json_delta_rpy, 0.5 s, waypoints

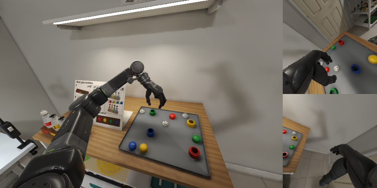R 448 -157 408, 0 0 -100, 100 0 0, 96, tips 15 -12 123, 21 106 124, 4 106 125, -13 107 122, -28 104 102. L 519 319 173, -1 0 -100, -25 97 0, 46, tips 15 -16 124, 24 -77 125, 6 -78 126, -10 -40 66, -21 -39 60. Base. Camera 124 60 510, 65 58 -49, 63 -77 -7

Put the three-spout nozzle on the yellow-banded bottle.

{"right": {"position": {"x": 0.0, "y": -0.7, "z": -0.1}, "rotation": {"roll": 0.1, "pitch": 0.0, "yaw": 0.0}, "thumb": {"thumb_x": 0.0, "thumb_y": 0.1, "thumb_z": 0.0}}, "left": {"position": {"x": 50.8, "y": -46.2, "z": -88.1}, "rotation": {"roll": 0.2, "pitch": -0.4, "yaw": -11.2}, "thumb": {"thumb_x": 0.1, "thumb_y": 0.1, "thumb_z": 0.0}, "index": {"index_x": -0.1, "index_y": 0.2, "index_z": 0.6}, "middle": {"middle_x": 0.0, "middle_y": -0.1, "middle_z": 0.0}, "little": {"little_x": 0.2, "little_y": 0.0, "little_z": 0.1}}, "base": {"forward": 0.1, "left": 0.0, "turn_left": 0.0}}
